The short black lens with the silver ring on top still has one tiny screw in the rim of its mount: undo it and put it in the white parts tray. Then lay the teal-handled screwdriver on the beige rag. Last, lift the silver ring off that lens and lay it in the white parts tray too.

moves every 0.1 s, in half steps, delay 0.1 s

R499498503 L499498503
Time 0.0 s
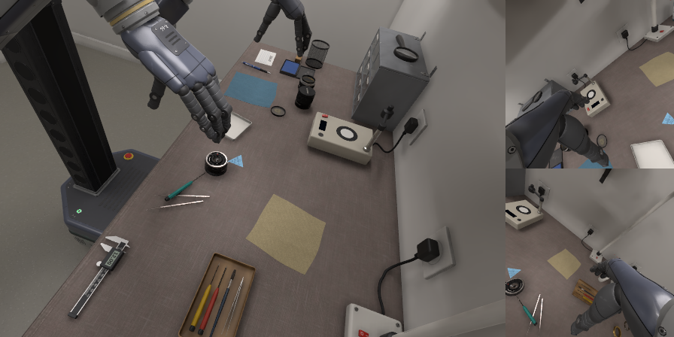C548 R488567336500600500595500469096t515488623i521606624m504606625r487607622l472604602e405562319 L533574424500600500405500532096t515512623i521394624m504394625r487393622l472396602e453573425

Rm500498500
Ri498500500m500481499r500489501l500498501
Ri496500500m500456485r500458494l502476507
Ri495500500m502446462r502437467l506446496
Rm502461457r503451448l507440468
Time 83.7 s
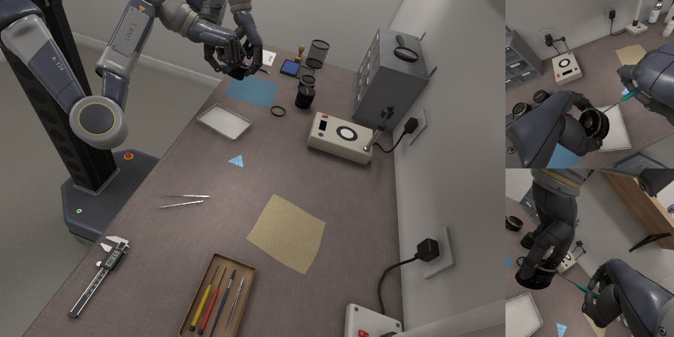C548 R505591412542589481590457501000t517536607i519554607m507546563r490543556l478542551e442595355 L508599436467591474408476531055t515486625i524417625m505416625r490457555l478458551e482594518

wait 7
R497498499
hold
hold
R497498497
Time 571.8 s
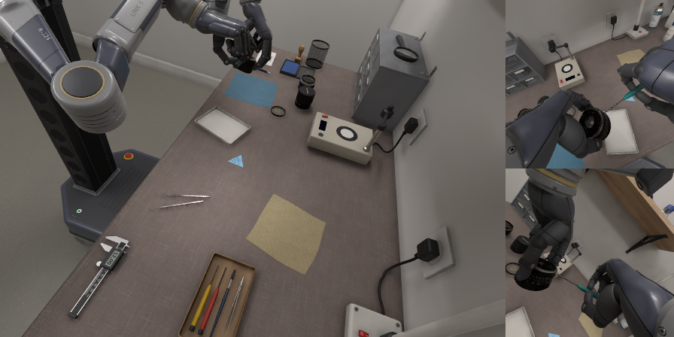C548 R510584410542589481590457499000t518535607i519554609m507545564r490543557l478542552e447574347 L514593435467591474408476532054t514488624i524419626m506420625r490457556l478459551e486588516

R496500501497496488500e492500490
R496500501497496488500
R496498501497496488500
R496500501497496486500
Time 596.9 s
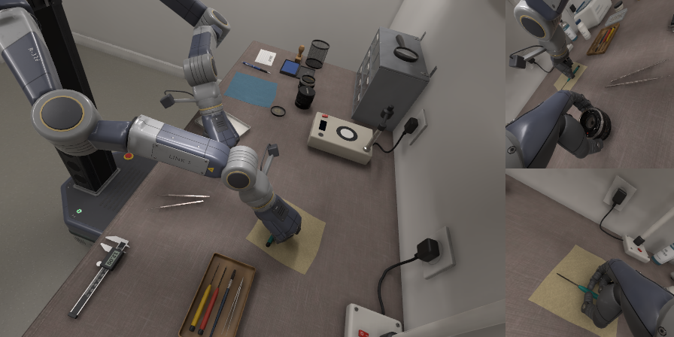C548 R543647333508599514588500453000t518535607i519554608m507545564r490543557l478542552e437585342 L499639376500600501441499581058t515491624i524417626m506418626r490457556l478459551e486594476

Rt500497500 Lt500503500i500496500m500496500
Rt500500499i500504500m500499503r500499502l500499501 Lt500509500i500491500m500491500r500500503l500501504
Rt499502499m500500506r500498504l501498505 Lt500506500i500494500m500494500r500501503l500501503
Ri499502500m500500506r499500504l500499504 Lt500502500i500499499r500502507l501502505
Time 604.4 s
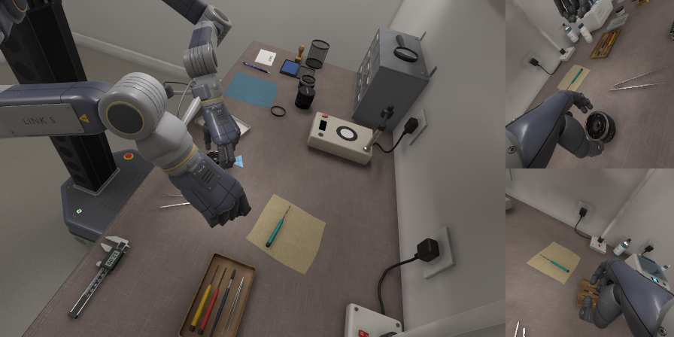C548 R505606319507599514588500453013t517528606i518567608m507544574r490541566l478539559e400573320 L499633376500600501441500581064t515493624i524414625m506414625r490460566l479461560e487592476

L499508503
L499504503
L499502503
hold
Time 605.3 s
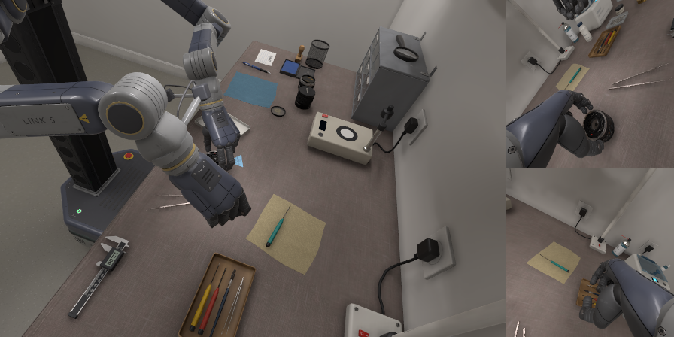C548 R505606319507599514588500453013t517528606i518567608m507544574r490541566l478539559e400573320 L499635376500600501441499581058t515490624i524417625m506417625r490460566l479461560e486593476

Li500501500m500505500
Lm500505500
Lt500498500i500501500m501500500
Lt500492500i500503500m500501499r500500498l500499498
Lr500500497l500500497
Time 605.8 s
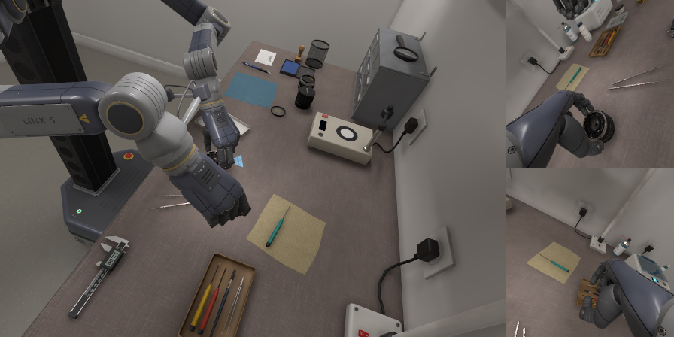C548 R505606319507599514588500453013t517528606i518567608m507544574r490541566l478539559e400573320 L499635376500600501441499581057t515491624i524418625m507420625r490460566l479461559e486593476

Li499503500m500503500r500500497
Li499504500r500500497l500500497
Lr500500497
Lt501494500l501499498
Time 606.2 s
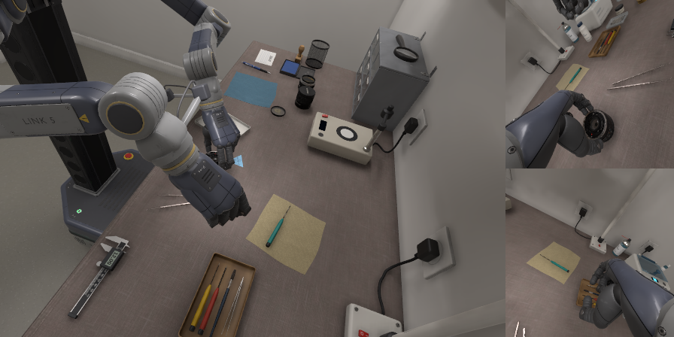C548 R505606319507599514588500453013t517528606i518567608m507544574r490541566l478539559e400573320 L499635376500600501441499581056t515490624i524419625m507420626r490460562l479461556e486593476

hold
Lr500499499l500499499
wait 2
L499498503r499499499l500500499
L499496503
hold
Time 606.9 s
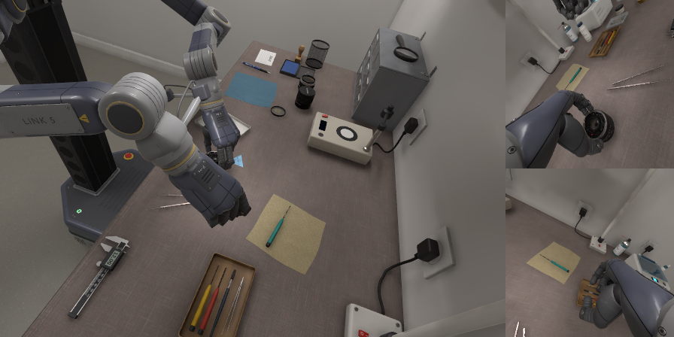C548 R505606319507599514588500453013t517528606i518567608m507544574r490541566l478539559e400573320 L499635376500600501441499581056t515490624i524419625m507420626r490459559l478460553e486592476

L499496503
L499494503
hold
hold
L499496503
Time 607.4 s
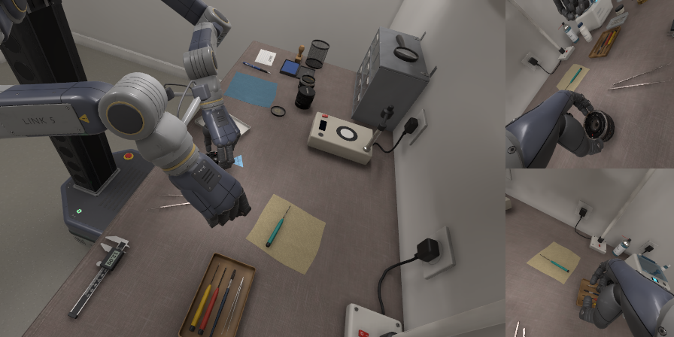C548 R505606319507599514588500453013t517528606i518567608m507544574r490541566l478539559e400573320 L499634376500600501441499581055t515490624i524419625m507420626r490459559l478460553e486592476

hold
Lt500493500i500504500m499503499
hold
hold
L498500501
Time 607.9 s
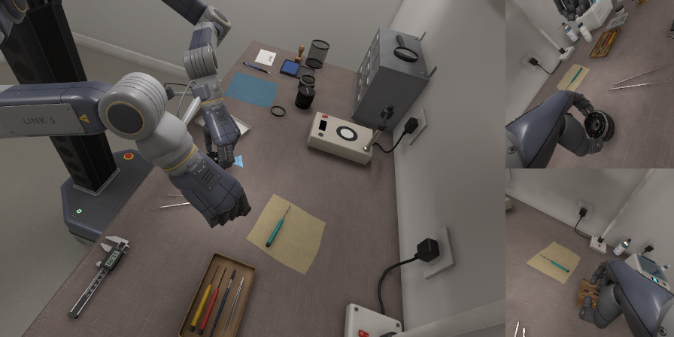C548 R505606319507599514588500453013t517528606i518567608m507544574r490541566l478539559e400573320 L500634376500600501441499581053t515489625i524420625m506421625r490459559l478460553e487592476

L498502501
L499502503
L499504503
hold
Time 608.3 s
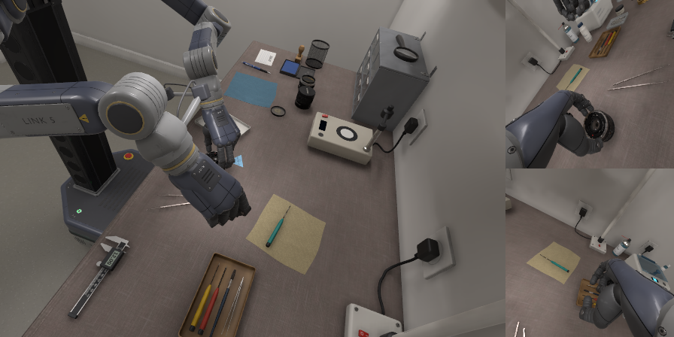C548 R505606319507599514588500453013t517528606i518567608m507544574r490541566l478539559e400573320 L500634376500600501441499581053t515489625i524420625m506421625r490459559l478460553e486592476

L497504503
hold
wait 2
L499502503t500497500i500502500m500502500
L499500503t500499500i500501500m500501500
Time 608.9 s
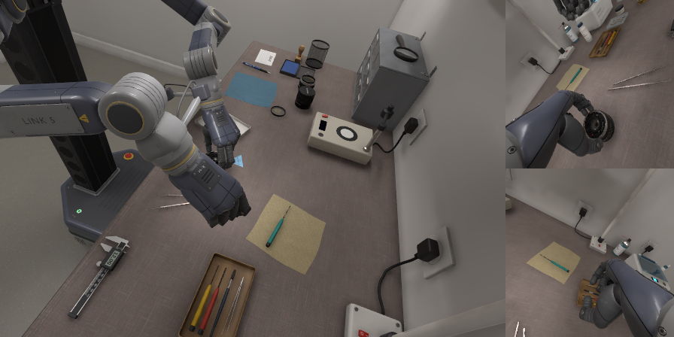C548 R505606319507599514588500453013t517528606i518567608m507544574r490541566l478539559e400573320 L499634376500600501441499581054t515489625i524419626m506421625r490459559l478460553e486592476

L497500503497500499500t500501500i500499500m500498500
L497500503495500498500t500503500i500497500m500497500e503500507
L499500503497500497500
L499500503
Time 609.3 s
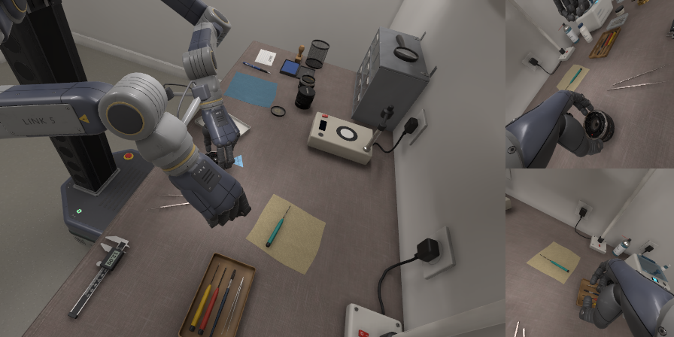C548 R505606319507599514588500453013t517528606i518567608m507544574r490541566l478539559e400573320 L499635376501600499441501581059t514491625i524417626m506418625r490459559l478460553e487592477

L499500503t500499500m500498500r500500502l500500501
Lr500500503l500500502
Lr500500503
Ll500500502
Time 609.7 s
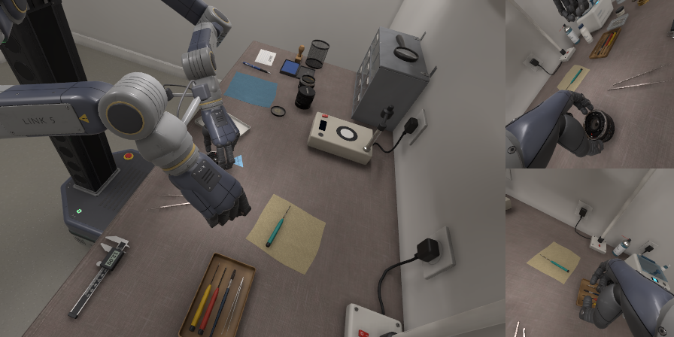C548 R505606319507599514588500453013t517528606i518567608m507544574r490541566l478539559e400573320 L499635376501600499441502581060t514491625i524416626m506416625r490459562l478460555e487592477

Lr500500502
Ll501500502
hold
Lm501499500r500500501
Lt501496500i500504500m501504500r500501502l501501502
Lm500505500
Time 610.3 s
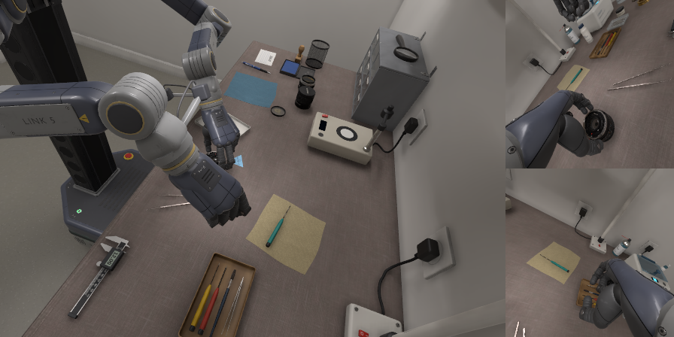C548 R505606319507599514588500453013t517528606i518567608m507544574r490541566l478539559e400573320 L499635376501600499441502581059t515490625i524417626m506417625r490459565l479460558e487592477

Lt500501500i499500500m500505500
Lt500499500i499500500m500501500
Lt500496500i500501500r500500499l500500499
Lr500500498
Lr500500497l500500498
hold
Lt500497500
